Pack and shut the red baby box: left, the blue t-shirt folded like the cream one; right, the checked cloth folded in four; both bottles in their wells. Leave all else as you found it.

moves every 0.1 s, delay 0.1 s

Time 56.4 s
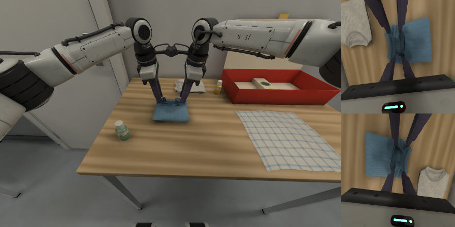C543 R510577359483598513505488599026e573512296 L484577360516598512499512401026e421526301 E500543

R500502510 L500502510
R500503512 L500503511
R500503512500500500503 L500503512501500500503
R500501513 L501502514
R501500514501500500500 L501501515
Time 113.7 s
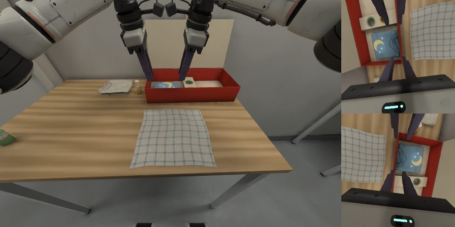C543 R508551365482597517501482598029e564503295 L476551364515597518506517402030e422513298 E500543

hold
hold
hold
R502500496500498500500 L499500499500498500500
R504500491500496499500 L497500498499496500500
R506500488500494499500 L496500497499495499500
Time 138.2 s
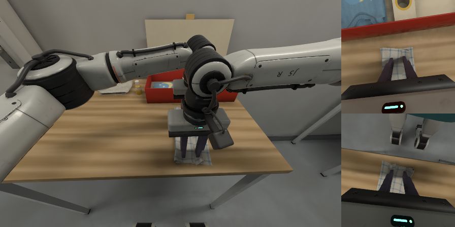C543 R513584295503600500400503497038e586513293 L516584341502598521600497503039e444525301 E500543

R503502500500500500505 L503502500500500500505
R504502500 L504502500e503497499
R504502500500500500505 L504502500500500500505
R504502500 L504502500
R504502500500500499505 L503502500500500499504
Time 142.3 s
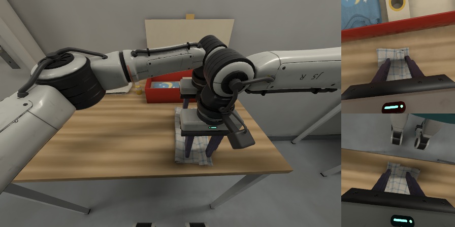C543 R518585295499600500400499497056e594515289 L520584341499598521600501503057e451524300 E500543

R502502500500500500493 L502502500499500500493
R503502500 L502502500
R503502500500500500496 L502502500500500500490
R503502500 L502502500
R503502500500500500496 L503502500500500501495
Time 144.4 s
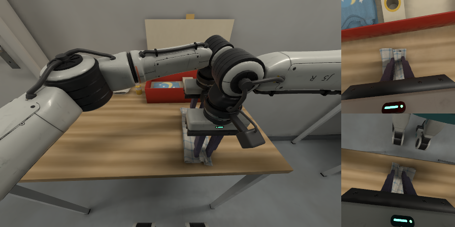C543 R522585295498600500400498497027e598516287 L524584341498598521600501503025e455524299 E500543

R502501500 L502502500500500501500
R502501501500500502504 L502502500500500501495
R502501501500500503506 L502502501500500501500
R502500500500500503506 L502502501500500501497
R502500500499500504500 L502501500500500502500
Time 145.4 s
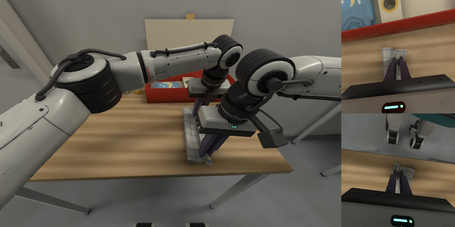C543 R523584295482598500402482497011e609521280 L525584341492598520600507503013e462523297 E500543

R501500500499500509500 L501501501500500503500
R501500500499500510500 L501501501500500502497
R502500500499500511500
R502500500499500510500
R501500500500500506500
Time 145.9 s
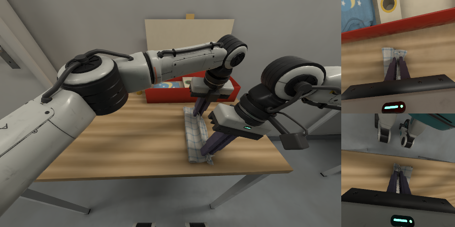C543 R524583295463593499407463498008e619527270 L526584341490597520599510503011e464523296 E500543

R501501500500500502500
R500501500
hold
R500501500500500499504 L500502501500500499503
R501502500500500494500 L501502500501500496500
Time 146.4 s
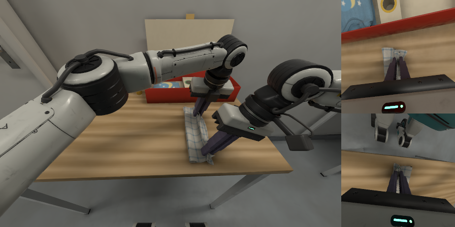C543 R524583295462592499408462497008e620528269 L526584341490597520600509503011e464523296 E500543

R502502500500500490509e486488516 L501502500501500493507
R502502500500500489500 L501502501500500493500
R503504500500500489504 L503501501500500495504
R504503500500500490500 L503501501500500497500
R504503501500500491505 L503501500500500497504
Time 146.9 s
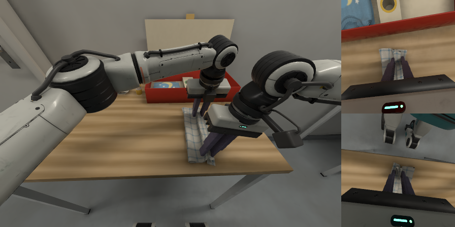C543 R525584295480598500402480497021e612522277 L527584341500598521600499503022e457524299 E500543

R503503501500500491500 L503501500500500497500
R503502500500500492505 L503501500500500497505
R503502500500500493500 L503501500500500497500
R503502501500500493504 L503501500500500497504
R503501501500500494500 L503502500
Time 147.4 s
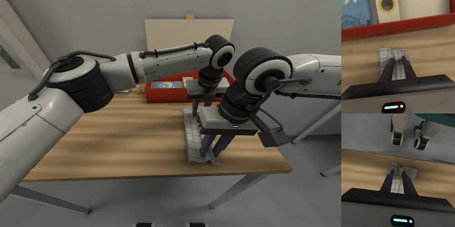C543 R527584295495600499400495497034e605518283 L528584341505598522600494503035e455525300 E500543

R502501501501500495505 L503502500499500498504e499498500
R503501500501500496500 L504502500499500498500
R503500500500500496504 L503502500500500498504
R503500500500500497500 L503502500500500498500
R502501501500500497504e496495502 L503502500500500498504
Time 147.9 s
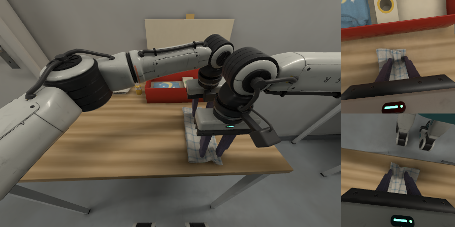C543 R528584295503600500400503497043e601516285 L529583341507597521600492503044e455524300 E500543

R503501501e496496501 L504503500500500498500
R502501500500500498500e498497501 L503503500500500498500
R502501500
hold
hold
hold
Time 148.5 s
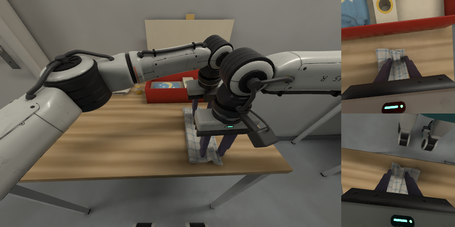C543 R529584295505600500400505497047e600515285 L530584341509597521600490503048e454525300 E500543

R500499500 L501501500
R500496500 L501498500499500500500
R499494500500500501500 L500496501
R499493500 L499493501500500500500
R498492500500500501500 L498492501500500501500
R496491500500500501500 L496492501499500502500
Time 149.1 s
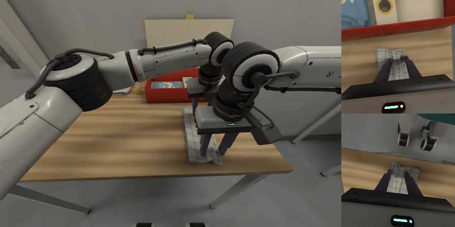C543 R529582295504600500400504497047e601514285 L530581341508598521600491503048e455523299 E500543

R492492499500500502500 L492493501499500502500
R488492499500500502500 L488493501498500502500
R484494499500500502500 L484495502498500502500
R483496498500500502497 L483497502498500502497
R484499498 L483499501498500502500
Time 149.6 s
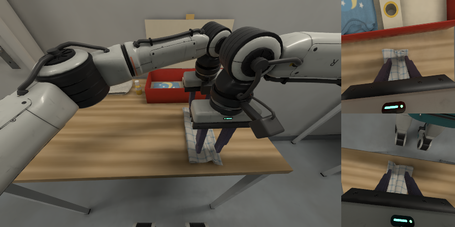C543 R523577295501600500400501497047e596512287 L523578342504598518600495503048e452522300 E500543

R485501499 L485501501498500502500
R486502499 L487503501498500502500
R488503499 L488503501498500502500
R490504499 L490503500
R492504499 L492504500499500501500
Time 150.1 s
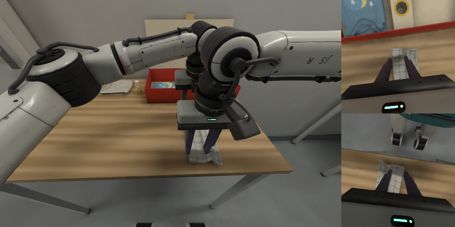C543 R515578294500600500400500497044e590512291 L516579343501599514600498503045e448522301 E500543

hold
R499501500 L498501500
Re500496498
hold
hold
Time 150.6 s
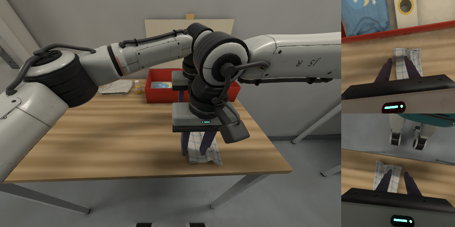C543 R513579294500600500400500497044e589511291 L514579343500599514600499503045e447523301 E500543

R500499500
hold
hold
R500499501
hold
hold
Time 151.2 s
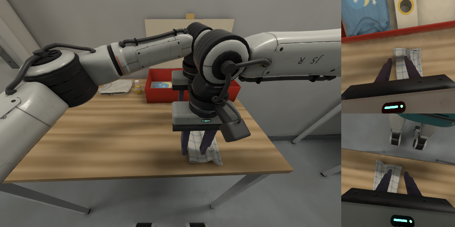C543 R513578294500600500400500497044e589510291 L514579343500599514600499503045e447523301 E500543

hold
R498502500 L499501501
R497505500 L498503501
R496508500 L496506500
R497509500 L496507500500501501500
R498509501 L498507500
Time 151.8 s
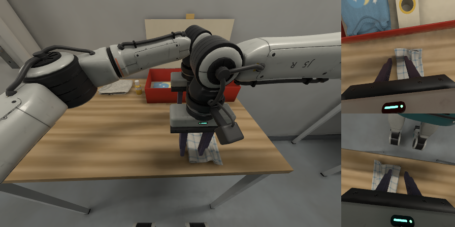C543 R512581294500600500400500497044e587512292 L513581343500599514600500503045e446524301 E500543

R499509500 L500508500
R499508500 L500507500
R499506500 L500506500
R500503500
R500502500499500500493 L500502500500500500493
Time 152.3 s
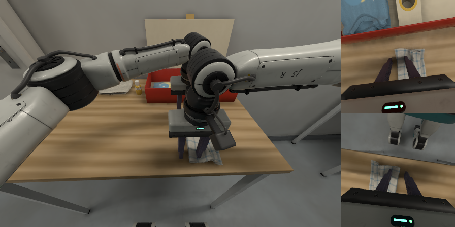C543 R512584294500600500400500497044e587513293 L513584343500599514600500502045e446525301 E500543

R502502500 L501502500
R503502500500500500487 L502502500500500500487e503498500
R504502500 L503502500e503496499
R503502501500500501493 L503502500500500501494e505498499
R504502501 L504502500
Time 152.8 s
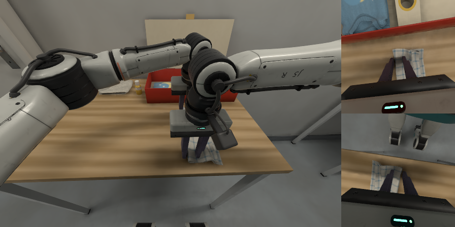C543 R513584294500600500400500497025e588514292 L514584343500599514600500502025e447524301 E500543

R504502500500500500493 L504502500500500500494
R504502500 L504502501
R504502500500500500494 L504502501500500500493
R505502500 L504502500
R505502500500500500495 L504502500500500500496
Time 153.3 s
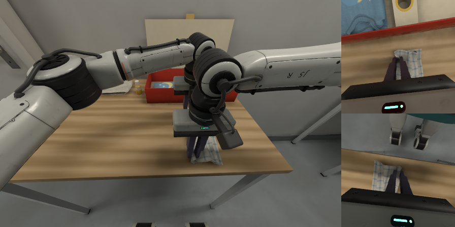C543 R515584295500600500400500497013e590514291 L516584343500599514600500503012e449524301 E500543

R505502500 L504502501
R504502499499500500495 L504502501500500500495
R504502499499500500495 L504502501
R505504499 L503502501
L503502501
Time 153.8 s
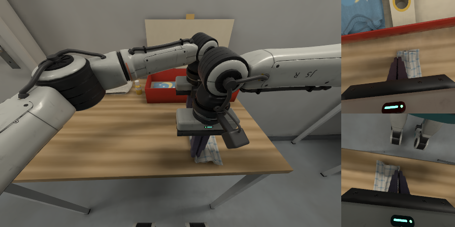C543 R517584295500600500400500497002e592514290 L518584343500599514600500503002e451525301 E500543

hold
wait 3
L500502501
R502499498 L500498501
R503493498 L501493501501500500500
R503486499 L502485501
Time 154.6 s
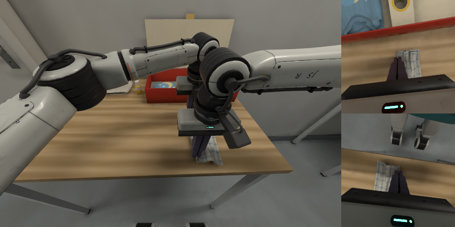C543 R517584295500600500400500497002e592514290 L518583343500599514600500503002e451524300 E500543

R503481500 L502479501502500500500
R504477500 L501477500502500500500
R503473500 L501475500502500500500
R503471500e501485493 L501472500
R503471500e500484493 L501471500502500501500
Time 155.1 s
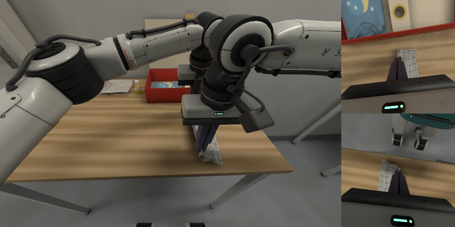C543 R519571294500600500400500497002e594508287 L519571343500599517600500502002e453517298 E500543

R503471500 L501471500
R503471500 L501471500501500500500
R502473500 L500473501501500500500
R501476499 L500475501502500500500
R501479499 L501479501
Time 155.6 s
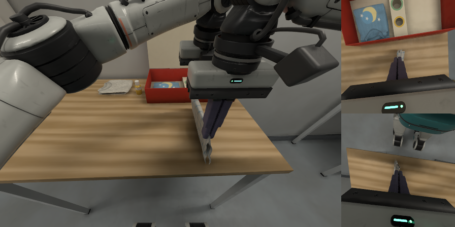C543 R520555294500600500400500497002e593502284 L519555343499598519600500502002e456510295 E500543

R501483500 L500483501
R501489500 L500488500501500500500
R500495500
hold
R500500500
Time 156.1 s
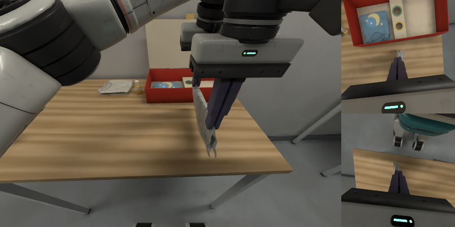C543 R520549294500600500400500497002e593500283 L519549343499598521600500503002e458507294 E500543

hold
hold
hold
R500501500
hold
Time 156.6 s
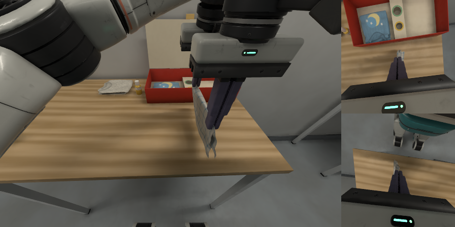C543 R520549294500600500400500497002e593500283 L519549343499598521600500503002e458507294 E500543

hold
hold
hold
hold
hold
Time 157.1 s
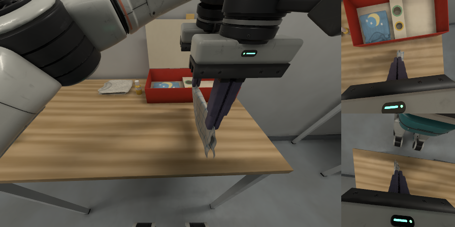C543 R520549294500600500400500497002e593500283 L519549343499598521600500503002e458507294 E500543

hold
hold
hold
hold
hold
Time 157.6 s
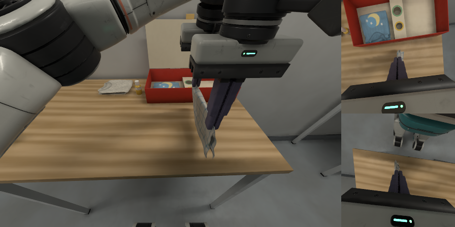C543 R520549294500600500400500497002e593500283 L519549343499598521600500503002e458507294 E500543

hold
hold
R498504499500500499500 L497504501500500499500e493499502
R495509499500500497500 L495508501500500498500
R492511500500500496500e488496504 L492510500500500496500
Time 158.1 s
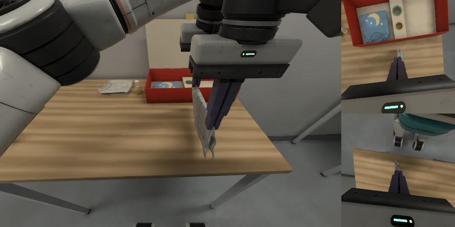C543 R520550294501600500400501497002e591500284 L518550343500598521600499503002e455507295 E500543

R491512500500500496500 L491512500500500496500
R490513499500500496500 L490513499499500496500
R489515499500500496500 L489514499499500495500
R487516499500500496500 L487515500499500495500
R485516499500500495500 L485516500498500495500
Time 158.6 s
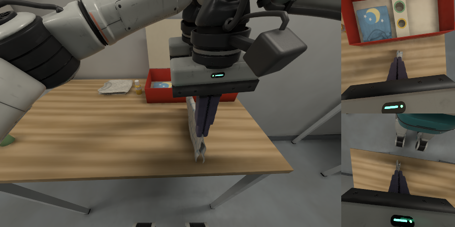C543 R514557294509600500400509497002e581499288 L513557343508598521600491503002e440513299 E500543

R485517500500500495500 L484518499498500495500
R484517500501500495500 L484518500499501494500
R483517499501500494500 L483517500498501494500e470513501
R482517499500500494500 L483517499498500494500
R483517499500500495500 L483517499499500494500
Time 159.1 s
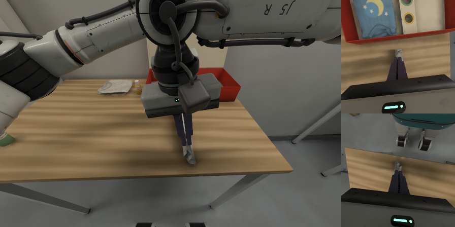C543 R505567294520598501402520497002e565500293 L504567343519597517598480502002e424521300 E500543

R484517499500500495500 L483517500499501494500
R484516499500500495500 L484516500498501494500
R484515500500500495500 L485516500498500495500
R486515500501500495500 L486514500499500495500
R487514499501500496500 L487513500499501495500
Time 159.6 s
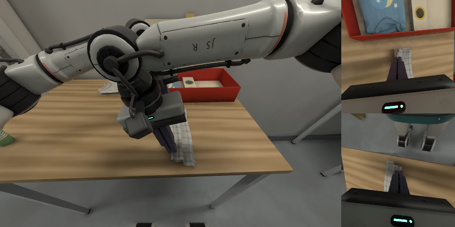C543 R496576294530595500405530497002e549504295 L495576342529594515595470503002e410531298 E500543

R488512499500500496500e478503498 L487512499498501496500
R489511500500500497500 L489511500498500497500
R490509500500500498500 L490509500499500497500
R492507499500500498500 L492508500499501497500
R495504499 L496504500
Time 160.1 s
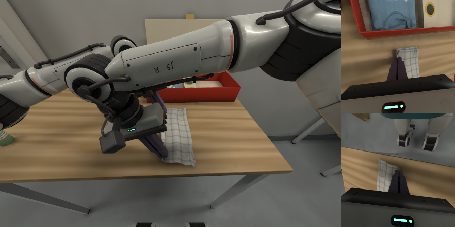C543 R490582293537593500407537497002e539506294 L489582342536592512593463502002e402536295 E500543

hold
L500500500
hold
R500500500500500500507 L499500500500500500510
R499500500 L498499500500500500508
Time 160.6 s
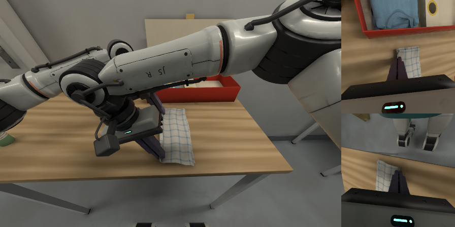C543 R489583293537593501407537497002e538507294 L488583342537592511593463502002e402537295 E500543

R497499500500500500517 L497499501500500500518
R496498500 L497498500
R496498500500500500506 L496498500500500500524
R496499500 L496498500
R496499500 L497499500
